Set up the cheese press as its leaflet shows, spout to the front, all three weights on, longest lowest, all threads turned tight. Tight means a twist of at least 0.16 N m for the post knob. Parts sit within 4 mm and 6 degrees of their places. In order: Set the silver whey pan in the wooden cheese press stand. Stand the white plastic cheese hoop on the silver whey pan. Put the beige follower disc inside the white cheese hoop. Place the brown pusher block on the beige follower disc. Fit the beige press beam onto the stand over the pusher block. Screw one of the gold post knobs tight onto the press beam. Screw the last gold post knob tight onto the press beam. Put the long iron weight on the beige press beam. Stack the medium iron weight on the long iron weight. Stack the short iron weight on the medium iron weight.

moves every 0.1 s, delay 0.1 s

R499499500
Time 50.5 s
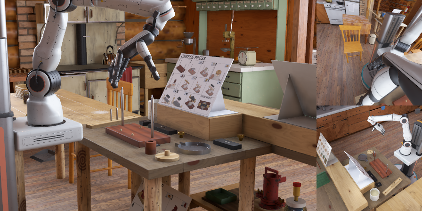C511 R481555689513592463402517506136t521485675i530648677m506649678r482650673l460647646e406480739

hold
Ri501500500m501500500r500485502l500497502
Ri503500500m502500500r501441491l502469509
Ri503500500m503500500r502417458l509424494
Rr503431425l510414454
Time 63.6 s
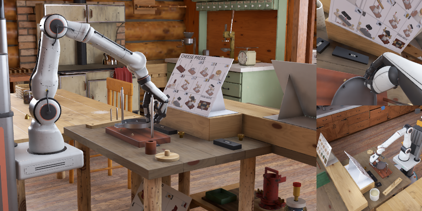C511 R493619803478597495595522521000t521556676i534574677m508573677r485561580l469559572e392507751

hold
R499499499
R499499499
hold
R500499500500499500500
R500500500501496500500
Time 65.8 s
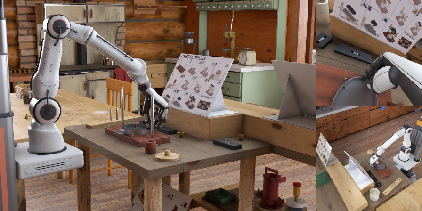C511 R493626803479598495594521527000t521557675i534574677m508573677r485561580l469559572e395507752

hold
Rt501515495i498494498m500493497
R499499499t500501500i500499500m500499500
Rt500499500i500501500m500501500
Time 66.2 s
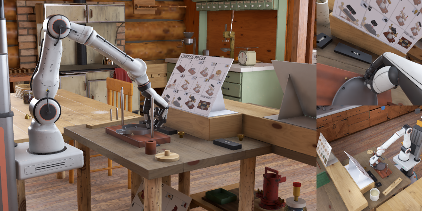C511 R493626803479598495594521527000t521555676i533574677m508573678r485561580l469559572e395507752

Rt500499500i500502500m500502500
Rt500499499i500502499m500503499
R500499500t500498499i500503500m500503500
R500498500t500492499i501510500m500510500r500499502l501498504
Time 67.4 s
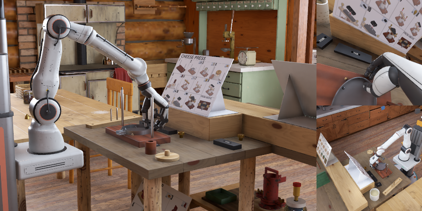C511 R493625803479598495594522527019t521546676i534587678m509586678r486559591l470556583e395507752

R499484500r500499502l501499501
R499483502t500497500i500503500m500504500
R496485514501501499500t500492500i500509500m500509500r500499501
R493487530502503498500t500487500i500514500m500514500
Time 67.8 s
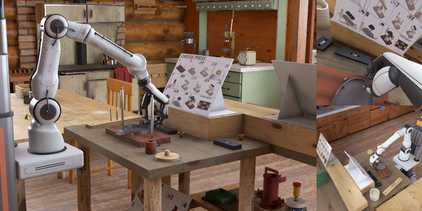C511 R493619804479598496594521527023t521544676i534589678m509588678r486558593l470555585e392507751

R488491545504507498500t500484500i500516500m500516500
R486494554507511497500t500482500i500517500m500517500
R484496556509513497500t500482500i500517500m500517500
R483495555510513497500t500482500i500517500m500517500
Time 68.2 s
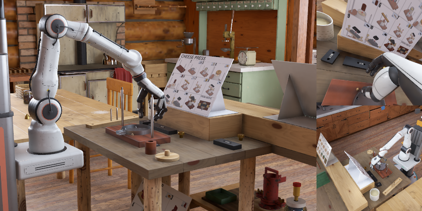C511 R487616828484598507598515514069t521521677i534612678m509612678r486557594l470555584e391507754

R479492555510514497500t501482500i500517500m500517500
R475489553510515496500t501483500i500517500m500517500
R471486549509515496500t500483500i500517500m500517500
R470484549510516496500t500486500i500513500m500514500
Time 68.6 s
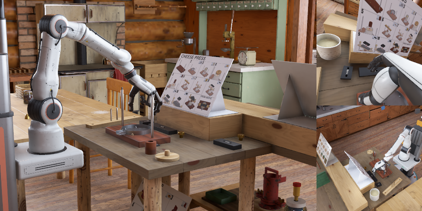C511 R478612849492597521600509496109t522502677i534632678m509631678r486557594l470555584e390507758

R475483551510518495500t500492500
R482486553509518495500
R495489555509518496500
R509493556509518496500
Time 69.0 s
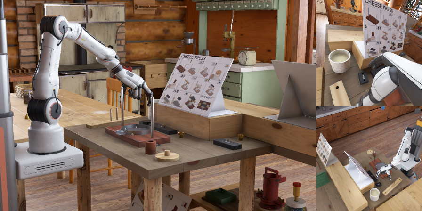C511 R470605876509593536594503467131t521491677i534642678m509642678r486557593l470555584e392510770

R521494553509519496500
R530494548508519495500
R536492540507519494500
R539491533507519493500
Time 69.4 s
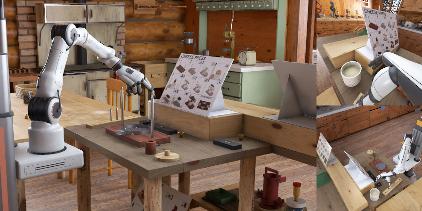C511 R481602898527588540581501442131t521490677i534642678m509642678r486557593l470555584e399523794

R539495525506516493500
R537502518504512495500
R528508511503507497500
R516511506
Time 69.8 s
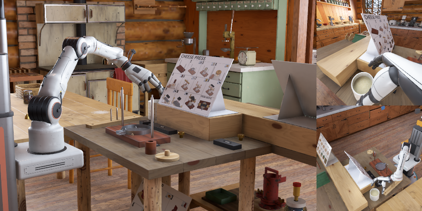C511 R495601907540584538569500428131t521490677i534642678m509642678r486557594l470555584e406538808

R506508502
hold
hold
hold
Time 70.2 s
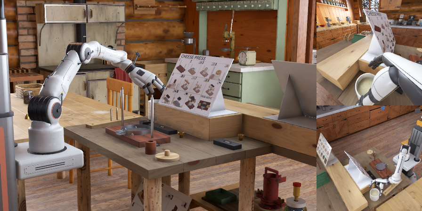C511 R498604908541583539569500427131t521490677i534642678m509642678r486557594l470555584e407539809

hold
R500499499
hold
R501498499
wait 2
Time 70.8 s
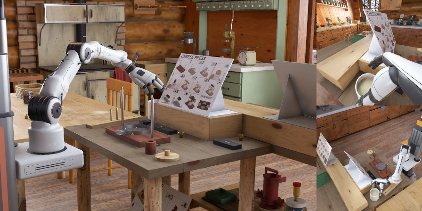C511 R498604908541583539569500427131t521490677i534642678m509642678r486557594l470555584e407539809

hold
R499507498
R499515498
R499521498
R500522498
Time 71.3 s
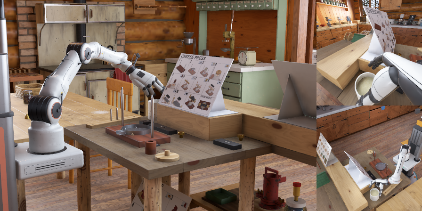C511 R498608908541583539569500427131t521490677i534642678m509642678r486557593l470555584e407540810

R500521498
R500518498t500503500i500498500m500498500
R499512499t500503501i500499500m500499500
R499508499t500510502i500495501m500495500r500500497l500501498
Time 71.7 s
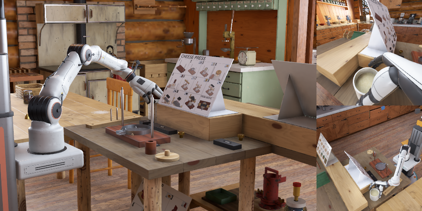C511 R498618908541583539569500427127t522493677i534641678m509641678r486557594l470555584e408542811

R500504499t500503500i500496500r500500501l500501500
R500502498m500496500r500500501l500500501
R500500498t500498498i500498499m500497499
Rt500499500i500501500m500499500
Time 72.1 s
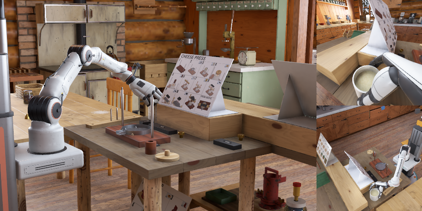C511 R498620908541583539569500427119t522496677i534636678m509636678r486557594l470555585e408542811

Rt500511501i500495501m500493500r500500497l500501497
Rt500502500i500498500m500497500r499500500l501500500
Rt500501499i500497499m500495500r500500501
Rt499494499i500498499m500495500
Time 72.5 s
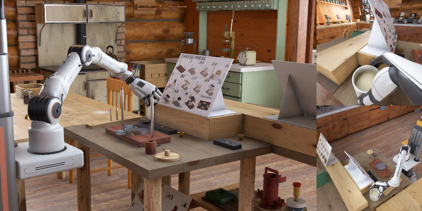C511 R498620908541583539569500427110t522501677i534633679m509632678r486557593l470556584e408542811

Ri500496500
Rt500498500i500494500m501500500
Ri500494500m500501500
Rt500503500i500499500m500498500
Rt500515502i499494501m500492500r500500497l500501498
Rt501527502i499488501m500487499r500500496l500500496
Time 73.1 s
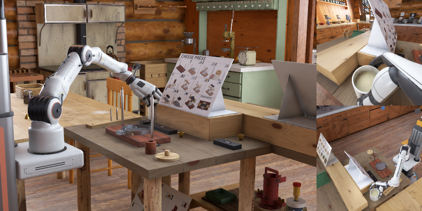C511 R498620908541583539569500427109t521499677i534629678m509628678r486557594l470555585e408542811

Rt501532500i499484500m500484498r500500496l501500496
Rr500500496l501501496
Rt501530499i499483500m500483498r500500496l501501496
Rr500501496
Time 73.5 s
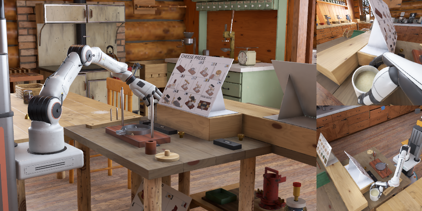C511 R498620908541583539569500427102t521504678i534627678m509627678r486557588l470556580e408542811

Rr500501496l500501497
Rr500501496l500501497
hold
Rr499501497l500501497
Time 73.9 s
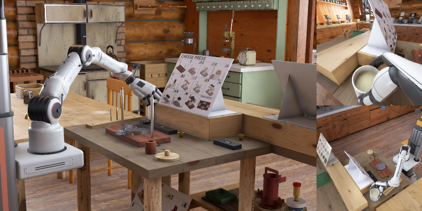C511 R498620908541583539569500427102t521504678i534627678m509626678r486558583l470558575e408542811

R499497499
R499495499r499502498l500501498
R500489499
R500482499500500500500
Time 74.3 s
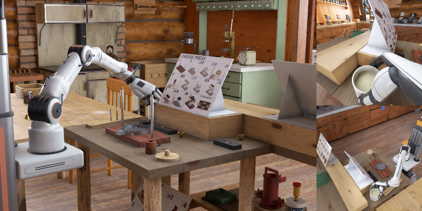C511 R498620908540583538569500427102t520504677i534627678m509626678r486559581l469559573e408542811

R495476494500501500500t503531499r500502498l500501499
R484472485499501501500
R471474476498501503500
R459480469497503504500
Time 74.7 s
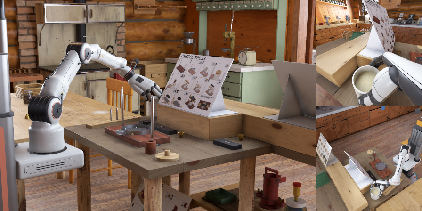C511 R494611904540584537568500427102t520504677i534626678m509626678r486561579l469560572e404534806

R457488462496504505500
R462490454496504505500
R477489446496505506500t504531500
R492487441496507506500
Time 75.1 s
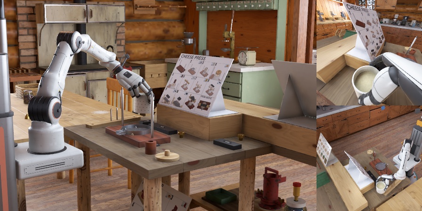C511 R477606886536588532564501423102t520503677i534626678m509626678r486561579l469560572e397521792

R507485441496508506500
R517483441496509505500
R521481443497510503500
R521482442497510501500
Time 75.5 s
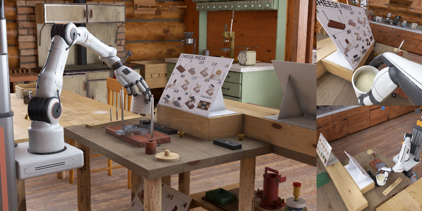C511 R481600862533591524555502417102t521503677i534626678m509626678r486561579l469560572e396514779

R517485441498511499500
R510489439499512497500
R501495438500513495500
R491501438500514494500
